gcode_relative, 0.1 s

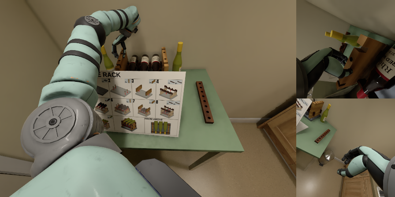R 345 -256 352, 0 0 -100, 92 38 0, 26, tips 12 20 105, 20 59 105, 6 59 105. L 436 590 197, -25 -27 -93, 64 -77 5, 17, tips 12 -26 104, 20 -56 105, 5 -56 105. Base. Head 42 46. Camera 108 55 523, 44 46 -77, 66 -75 -7

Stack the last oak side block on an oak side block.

T1 G91 G1 X0.0 Y0.0 Z0.0 A0.0 B0.0 C0.0 S26.3
T2 G91 G1 X0.1 Y-0.1 Z-1.9 A0.0 B0.0 C0.0 S2.5
